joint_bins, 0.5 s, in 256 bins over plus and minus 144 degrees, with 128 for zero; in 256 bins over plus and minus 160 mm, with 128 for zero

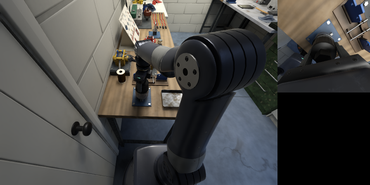R joints -18 22 88 0 71 131, 455 130 116, 0 0 -100, 92 -39 0, 73. Torso joints 437. Base. Camera 17 154 597, 62 0 -78, 0 -100 0

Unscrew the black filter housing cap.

128 128 128 128 128 71 145 128 128 128 128
